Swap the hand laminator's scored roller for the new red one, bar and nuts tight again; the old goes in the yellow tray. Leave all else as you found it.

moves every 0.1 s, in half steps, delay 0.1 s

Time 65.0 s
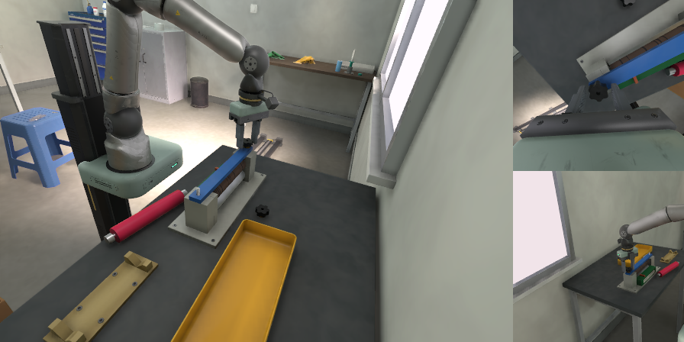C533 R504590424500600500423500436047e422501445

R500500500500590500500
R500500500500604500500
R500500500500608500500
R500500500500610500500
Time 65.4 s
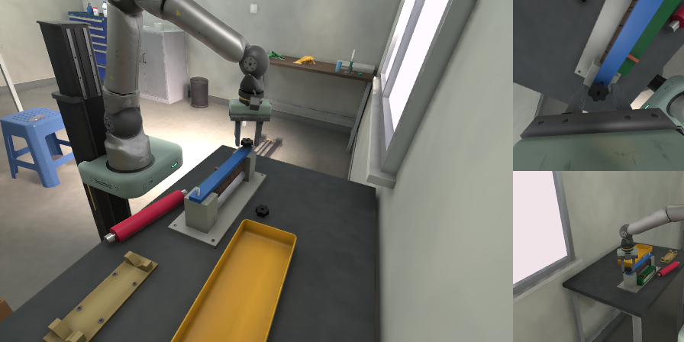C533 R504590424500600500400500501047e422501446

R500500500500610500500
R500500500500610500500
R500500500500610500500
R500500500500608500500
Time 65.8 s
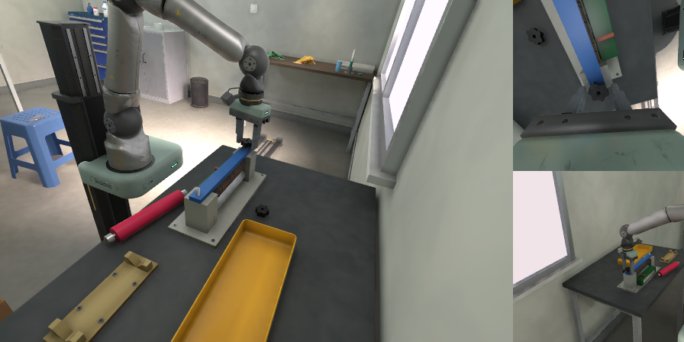C533 R504590424500600500434500575047e422501447

R500500500500608500500
R500500500500610500500
R500500500500610500500
R500500500500610500500
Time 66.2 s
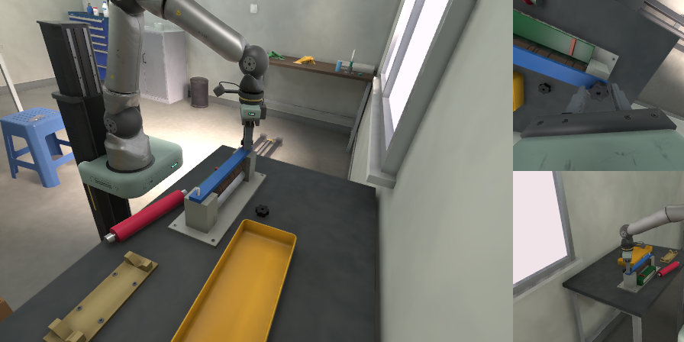C533 R504590424500600500501500600047e422501448

R500500500500610500500
R500500500500608500500
R500500500500608500500
R500500500500610500500
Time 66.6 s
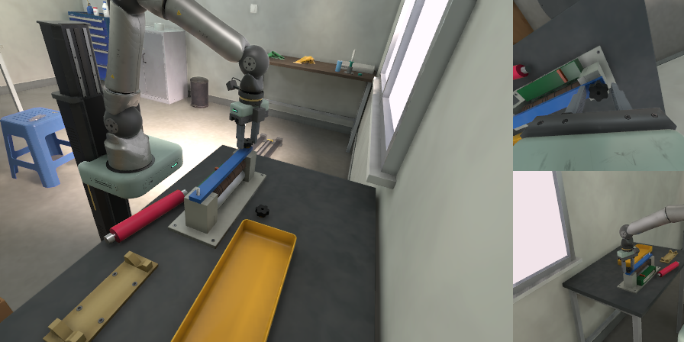C533 R504590424500600500582500558047e423501449

R500500500500610500500
R500500500500608500500
R500500500500610500500
R500500500499610498500
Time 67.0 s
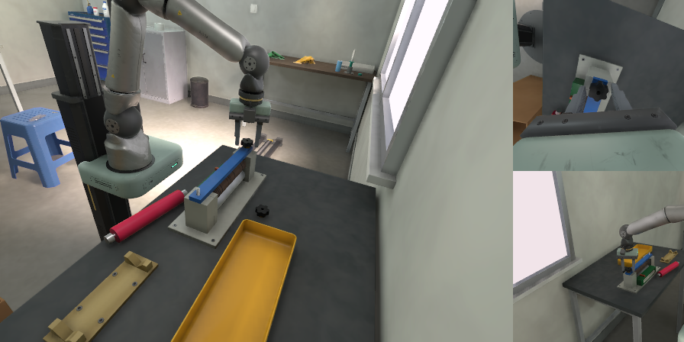C533 R504590424500600500599500488047e423501450

R500500500499608498500
R500500500500608500500
R500500500500598500500
R500500500500582500500
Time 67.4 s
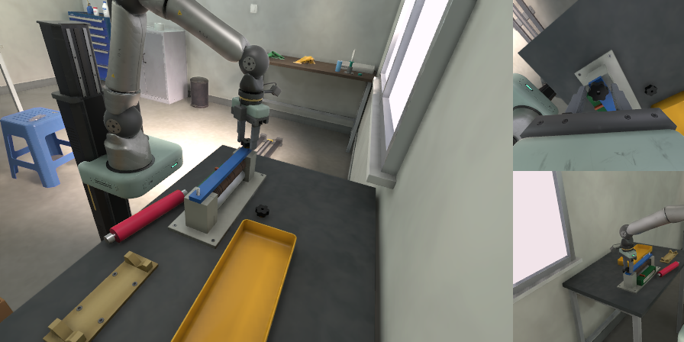C533 R504590424500600500550500413047e423501451

R500500500500548500500
hold
hold
R500500500500500500460
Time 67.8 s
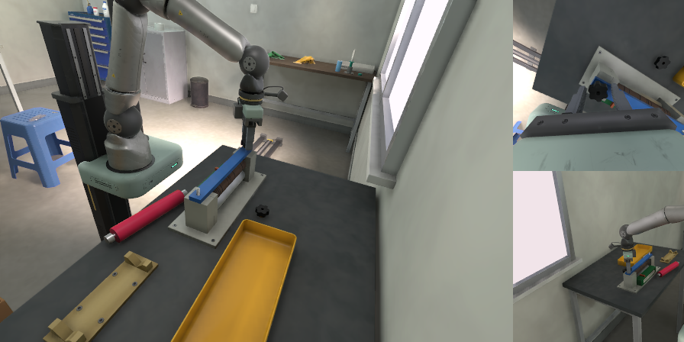C533 R504590424500600500522500403047e423501451

R500500500500500500460
R500500500500500500465
hold
R500500500500492500500
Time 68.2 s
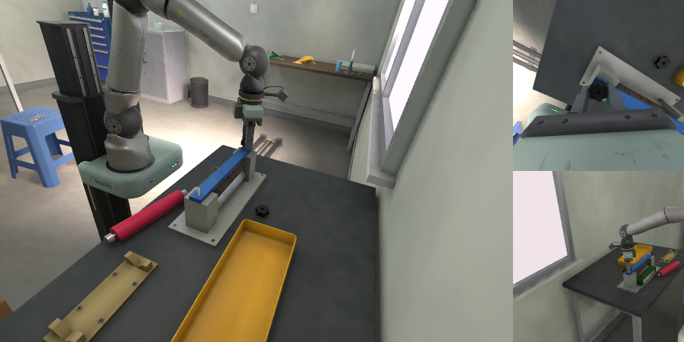C533 R504590424500600500522500402035e423501451

R500500500500460500500
R500500500500426500500
R500500500500406500500
R500498500500396500500
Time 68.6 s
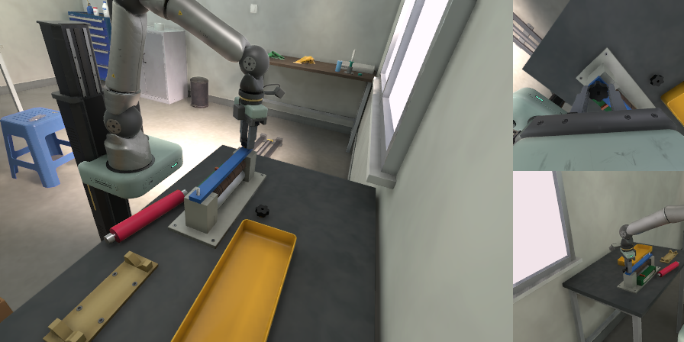C533 R504590424500600500565500424035e423501451

R500498500500392500500
R500498500500392500500
R500498500500392500500
R500498500500392500500
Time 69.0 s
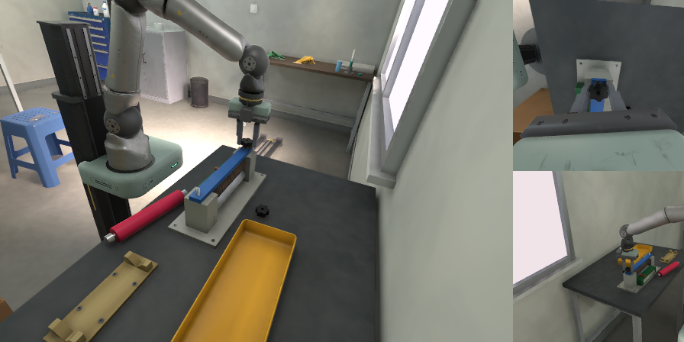C533 R504590424500600500600500497035e423501450

R500498500500392500500
R500498500500392500500
R500498500500392500500
R500498500500392500500
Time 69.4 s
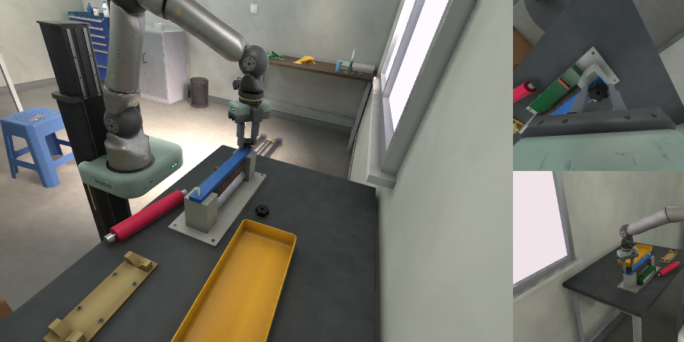C533 R504590424500600500570500571035e422501449

R500498500500392500500
R500498500500392500500
R500496500500392500500
R500496500498392501500
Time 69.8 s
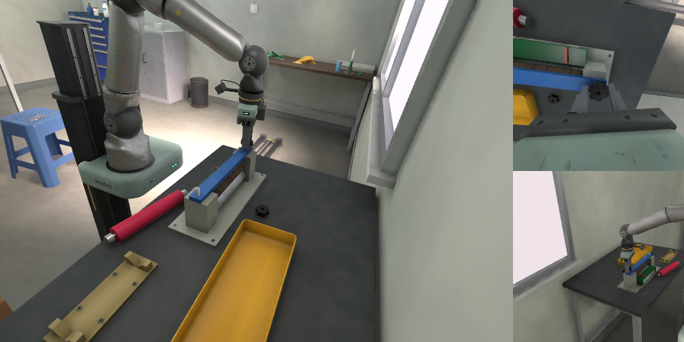C533 R504590424500600500495500600035e422501448

R500496500498392501500
R500496500500392500500
R500496500500392500500
R500496500498392501500
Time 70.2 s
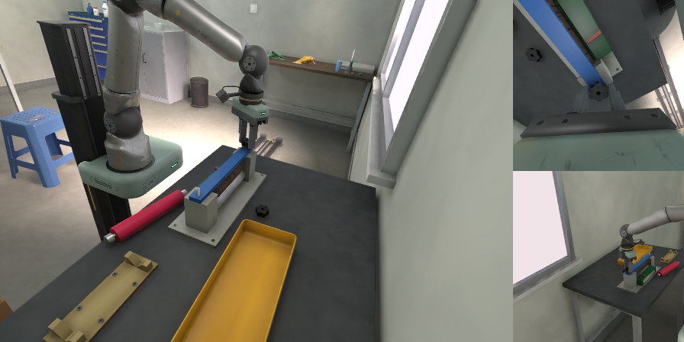C533 R504590424500600500423500564035e422501447

R500496500500392500500
R500496500500392500500
R500496500500392500500
R500496500500394500500e494500489
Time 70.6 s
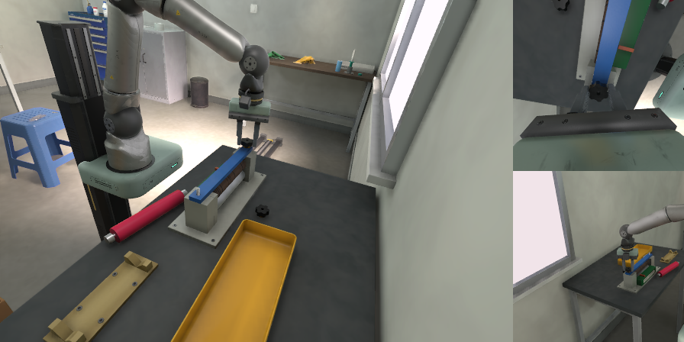C533 R504590424500600500400500498035e422501447

R500496500500400500500
R500496500500412500500
R500496500500446500500
R500496500500482500500
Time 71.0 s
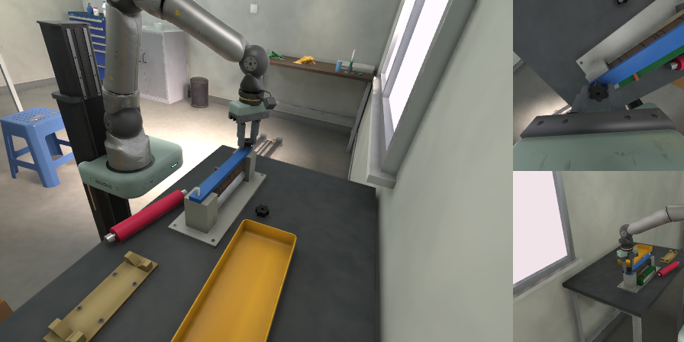C533 R504590424500600500426500432035e421502445

hold
hold
R500496500500500500512
hold
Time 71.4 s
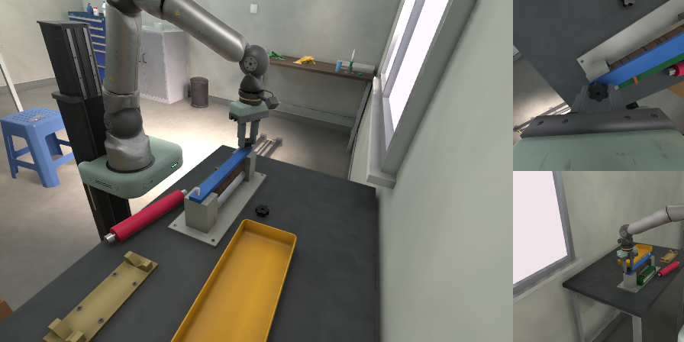C533 R504589424500600500427500432047e421501445

hold
R500500500
R500500500500518500500
R500502500500552500500
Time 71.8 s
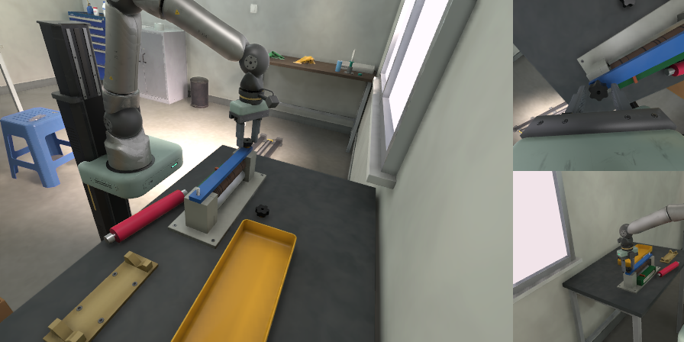C533 R504589424500600500426500433047e421501445

R500502500500582500500
R500500500500598500500
R500500500500606500500
R500502500500610500500
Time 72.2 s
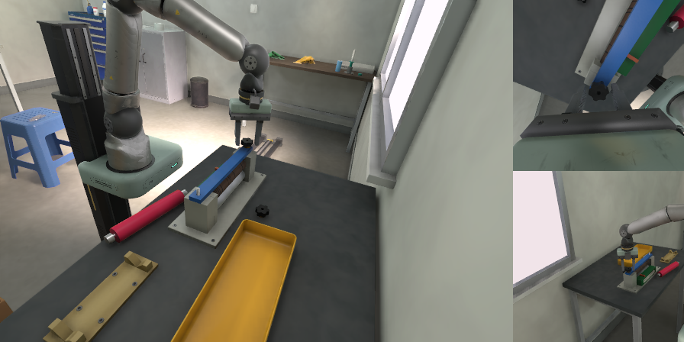C533 R504589424500600500400500491047e421501445

R500502500500610500500
R500500500500610500500
R500500500500610500500
R500500500500608500500
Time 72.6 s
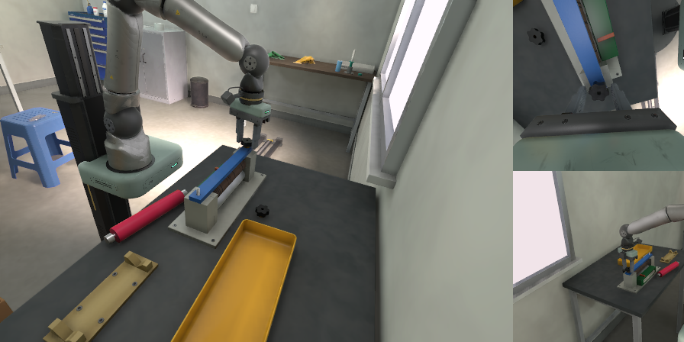C533 R504590424500600500434500575047e422501447

R498500501500608500500
R498502501500610500500
R500502500500610500500
R500500500500610500500
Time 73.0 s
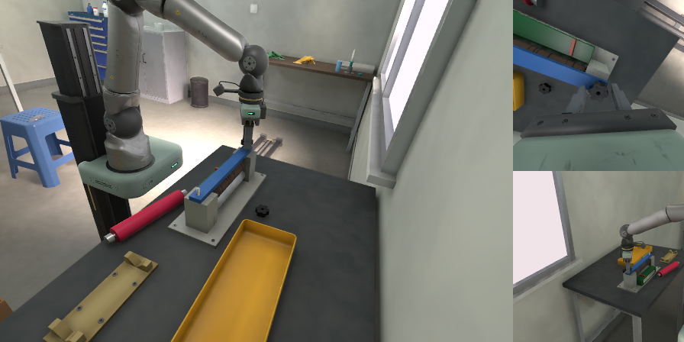C533 R504590424500600500501500600047e422501448

R501498502500610500500
R500500500500608500500
R499500498500608500500
R500500500500610500500
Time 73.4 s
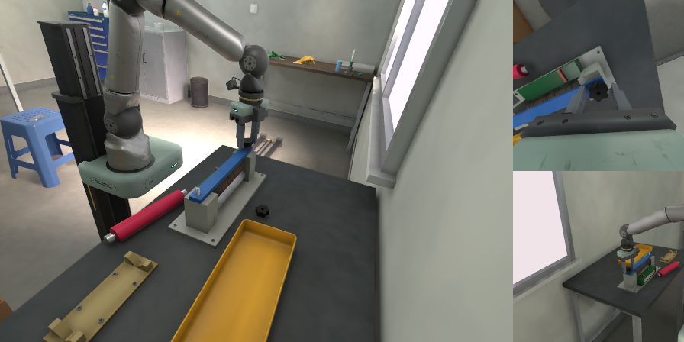C533 R504590424500600500575500566047e422501449

R500500500500610500500
R500500500500610500500
R500500500499610498500
R500500500499608498500
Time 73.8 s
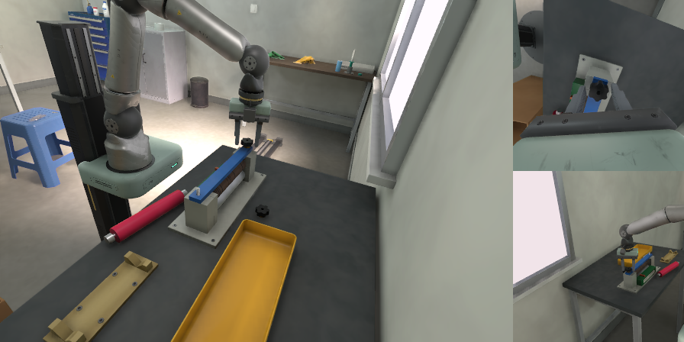C533 R504590424500600500597500478047e423501450

R500500500500608500500
R500500500500610500500
R500500500500604500500
R500500500500592500500
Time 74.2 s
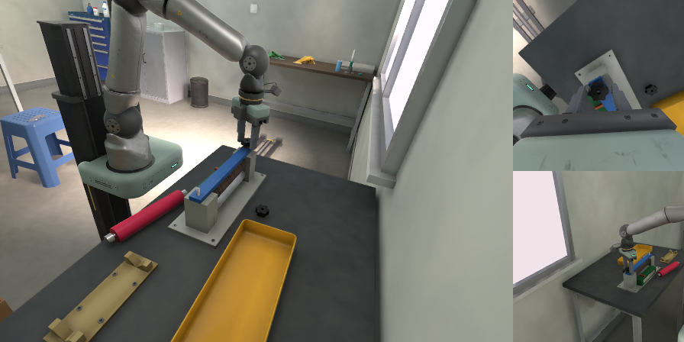C533 R504590424500600500551500414047e423501451

R502500499500566500500
R501500502499530498500
hold
R499500498500500500500
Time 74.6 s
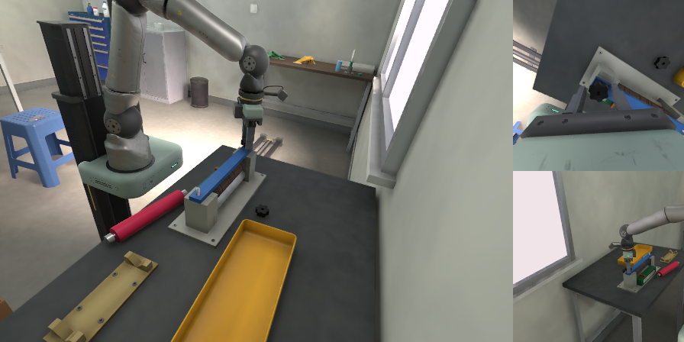C533 R504590424500600500522500403047e423501451

R499500498500500500460
R500500500500500500460
R500500500500498500460
R500500500500498500490
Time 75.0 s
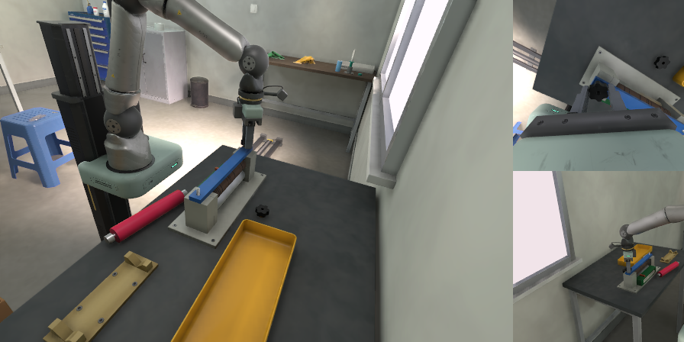C533 R504590424500600500522500403035e423501451

R500500500500480500490
R500500500500442500490
R500500500500412500500
R500498500500400500500
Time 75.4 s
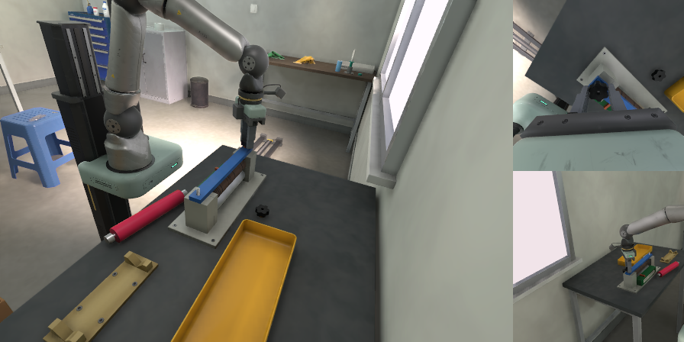C533 R504590424500600500550500413035e423501451

R500498500500394500500
R500498500500392500500
R500498500500392500500
R500498500498392501500
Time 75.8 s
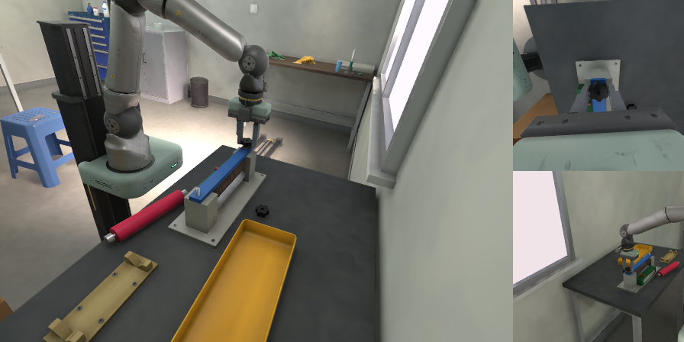C533 R504590424501600500597500476035e422501450

R500498500498392501500
R500498500500392500500
R500498500500392500500
R500498500498392501500
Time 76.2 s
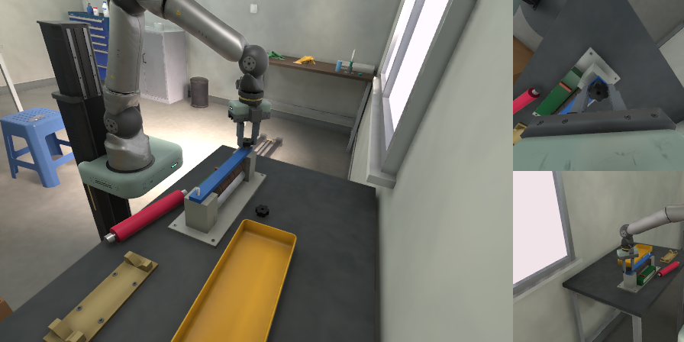C533 R504590424500600500583499555035e422501449

R500498500498392501500
R500498500500392500500
R500496500498392501500
R500496500498392501500
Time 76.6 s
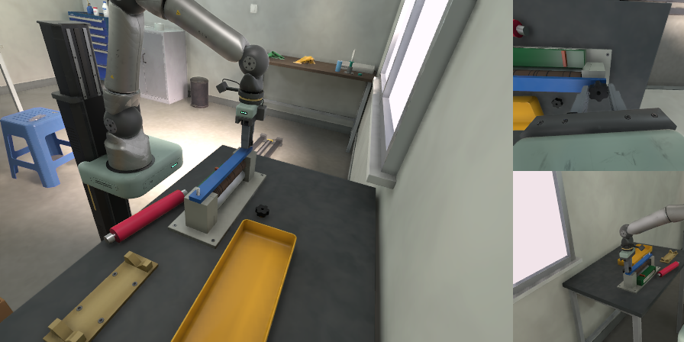C533 R504590424500600500506500600035e422501448

R500496500500392500500
R500496500500392500500
R500496500498392501500
R500496500500392500500
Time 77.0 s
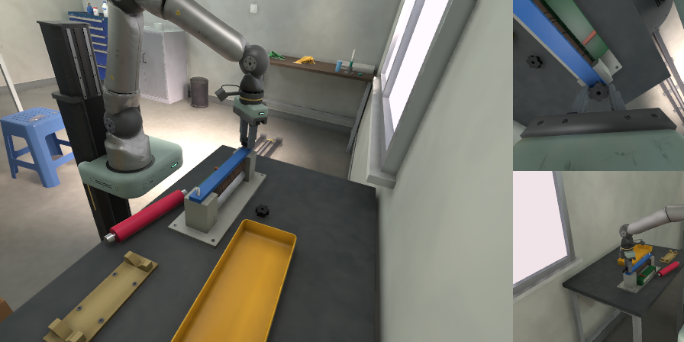C533 R504590424500600500430500572035e422501447

R500496500500392500500
R500496500499392498500
R500496500500392500500
R500496500500392500500
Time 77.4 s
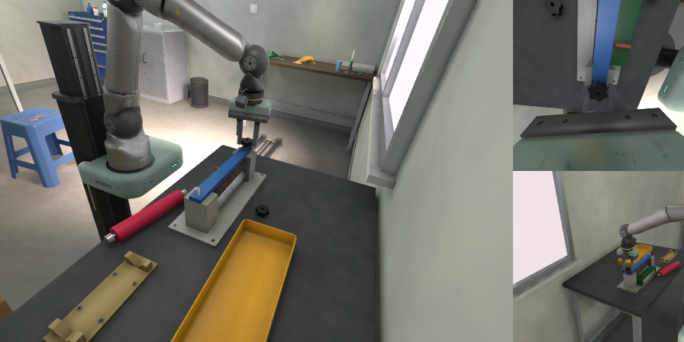C533 R504590424500600500400500508035e422501446

R500496500500396500500
R500496500500404500500
R500496500500428500500
R500496500500466500500
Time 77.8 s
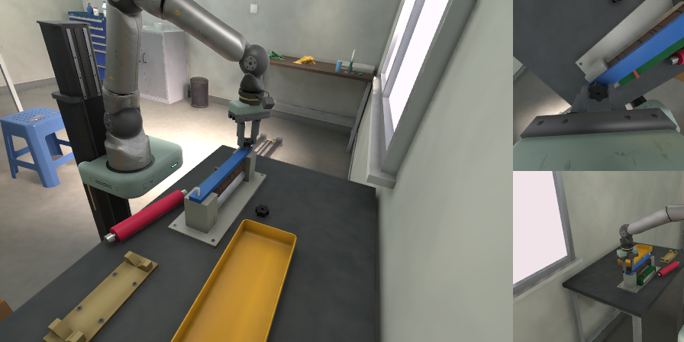C533 R504589424500600500422500438035e421501445

hold
hold
R500496500500500500512
hold
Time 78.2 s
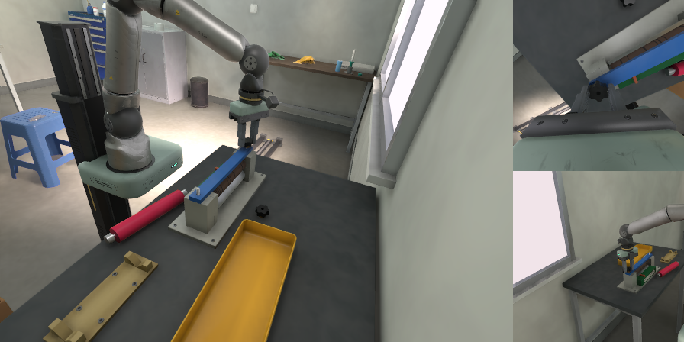C533 R504589424500600500427500432043e421501445

R500496500
hold
R500502500500506500500
R500502500500536500500
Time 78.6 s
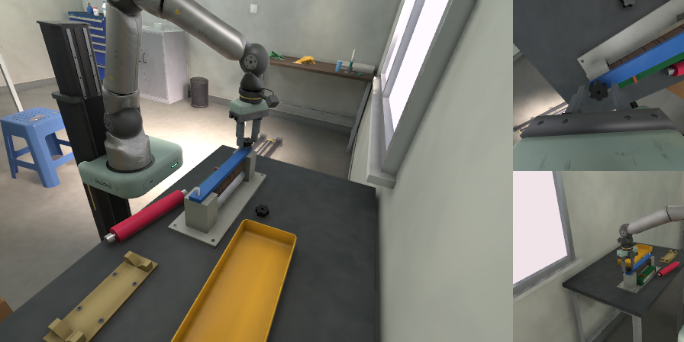C533 R504589424500600500427500432047e421501445

R500500500500568500500
R500500500500590500500
R500502500500604500500
R500502500500608500500
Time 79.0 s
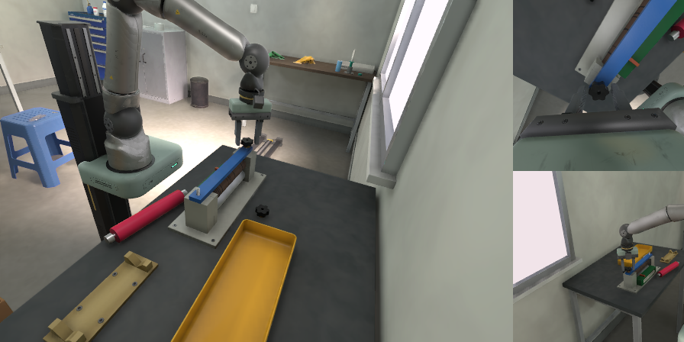C533 R504589424500600500400500491047e422501446

R500500500500610500500
R500500500500610500500
R500500500500608500500
R500500500500610500500
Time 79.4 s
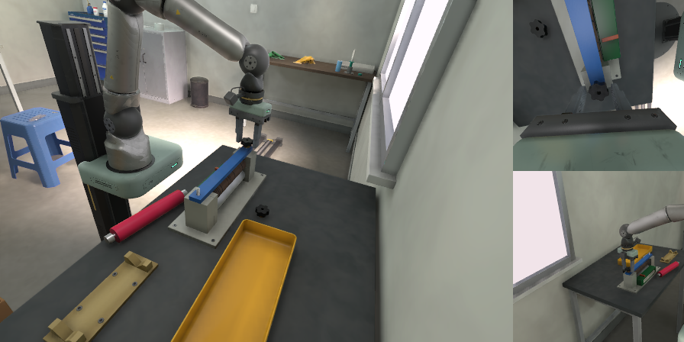C533 R504589424500600500420500560047e422501447

R500502500500610500500
R500502500500610500500
R500500500500610500500
R498500501500608500500
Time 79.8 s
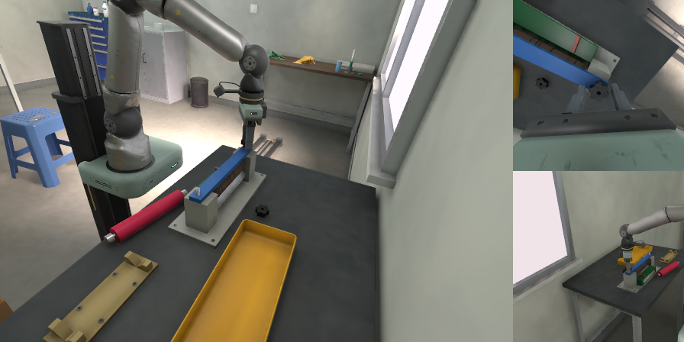C533 R504589424500600500491500600047e422501448

R500500500500610500500
R500500500500610500500
R500500500500608500500
R500500500500610500500
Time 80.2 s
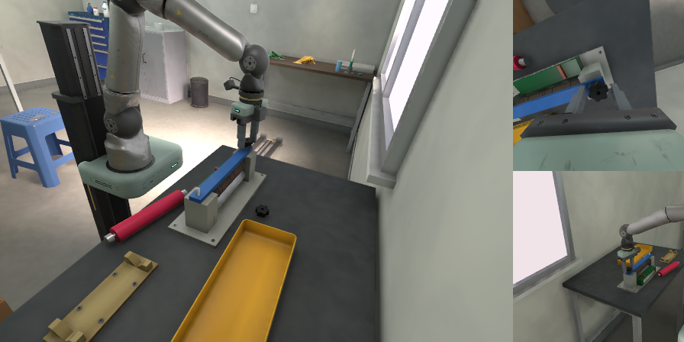C533 R504589424500600500575500566047e422501449

R500500500500610500500
R500500500500610500500
R500500500500610500500
R500500500500608500500
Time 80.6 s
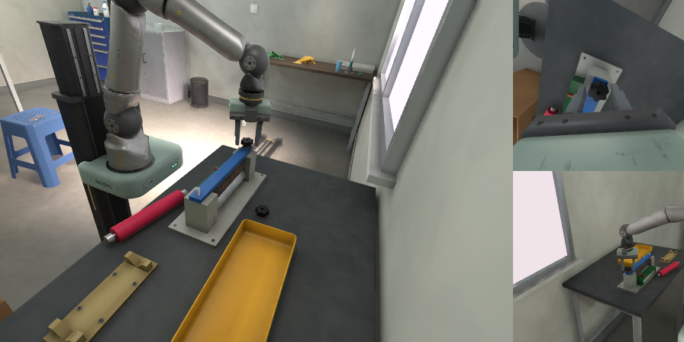C533 R504589424500600500600500498047e423501450

R500500500499608498500
R500500500499610498500
R500500500500608500500
R500500500500598500500
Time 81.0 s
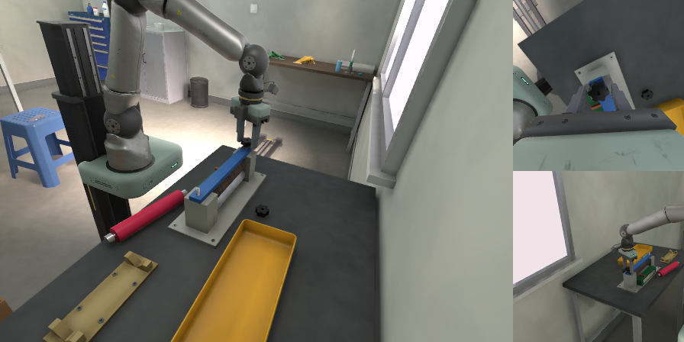C533 R504590424500600500566500425047e423501451

R500500500500582500500
R500500500500548500500
R500500500
hold
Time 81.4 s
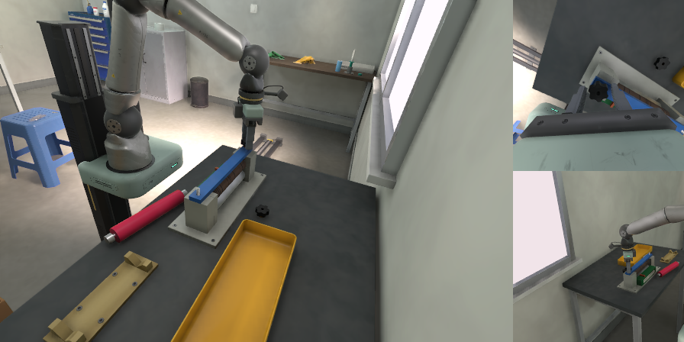C533 R504590424500600500523500403047e423501451

R500500500500500500460
R500500500500500500460
R500500500500500500490
R500500500500500500490
R500500500500492500490
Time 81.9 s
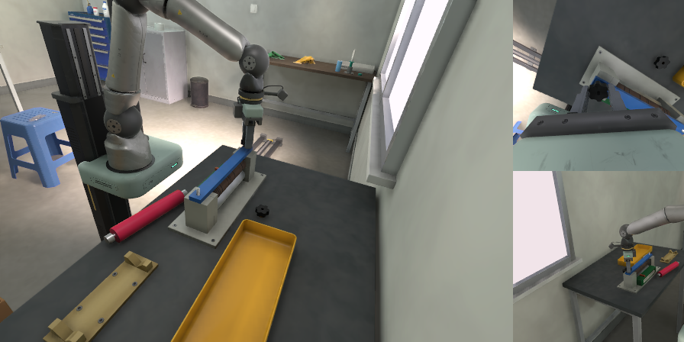C533 R504589424500600500522500403035e423501451

R500500500500460500500
R500500500500426500500
R500500500500408500500
R500498500500400500500
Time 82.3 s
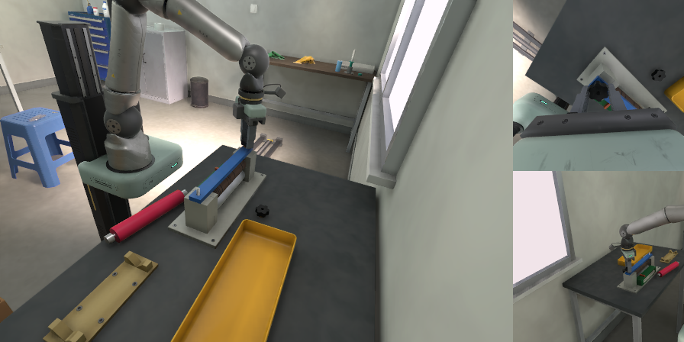C533 R504589424500600500550500413035e423501451

R500498500500398500500
R500498500500398500500
R500498500500396500500
R500498500500396500500
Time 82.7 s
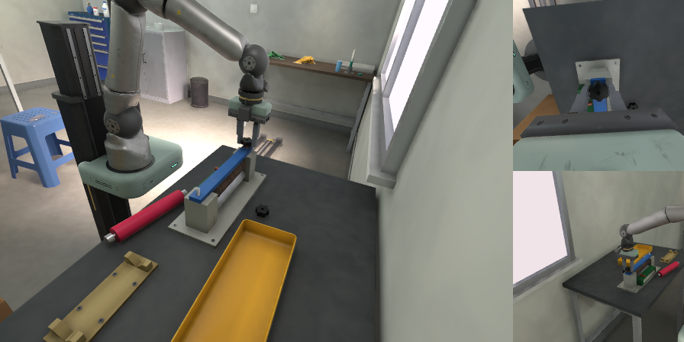C533 R504589424500600500596500473035e423501450

R500498500500398500500
R500498500500398500500
R500498500500398500500
R500498500500398500500
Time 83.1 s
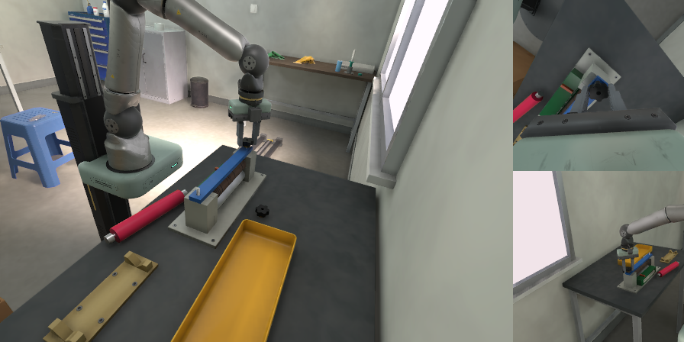C533 R504589424500600500582500557035e422501449

R500498500500398500500
R500498500500396500500
R500498500498396501500
R500496500498398501500
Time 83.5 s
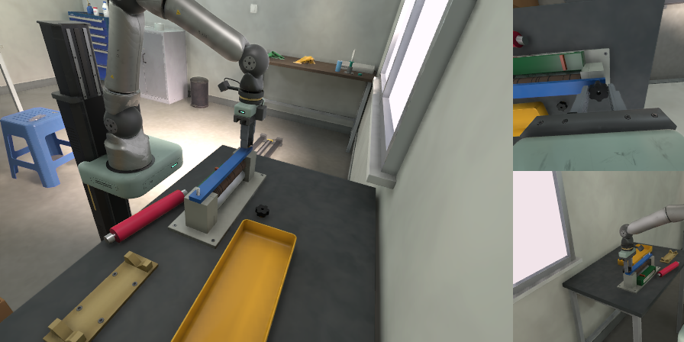C533 R504589424500600500517500598035e422501448

R500496500500398500500
R500496500500396500500
R500496500498398501500
R500496500500398500500
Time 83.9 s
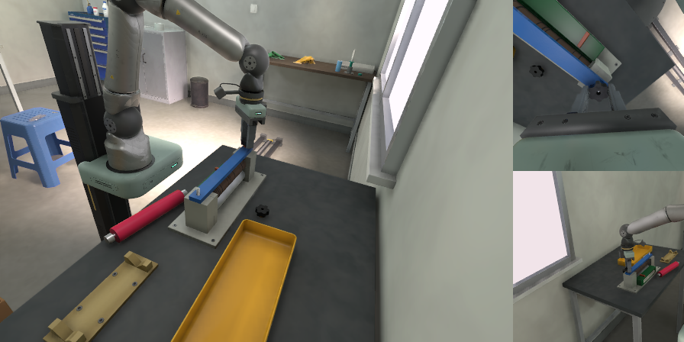C533 R504589424500600500451500587035e422501448

R500496500500398500500
R500496500500396500500
R500496500500398500500
R500496500500398500500
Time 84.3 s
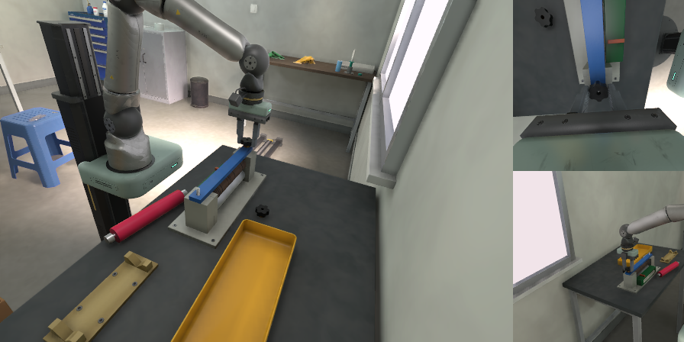C533 R504589424500600500404500527035e422501447

R500496500500398500500
R500496500500398500500
R500496500500402500500
R500494500500412500500
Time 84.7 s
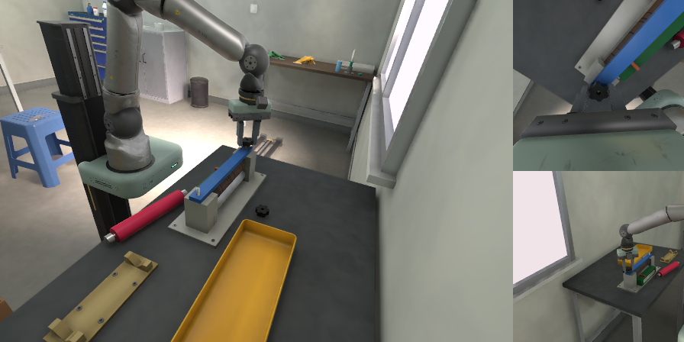C533 R504589424500600500412500452035e421501446

R500494500500446500500
hold
hold
hold
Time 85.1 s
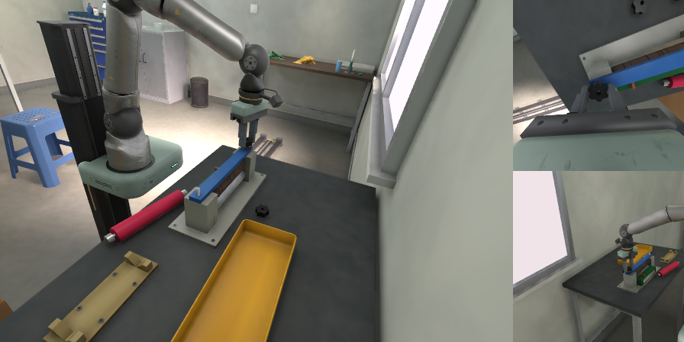C533 R504589424500600500440500420035e421501445

R500496500500500500512
hold
hold
R500500500
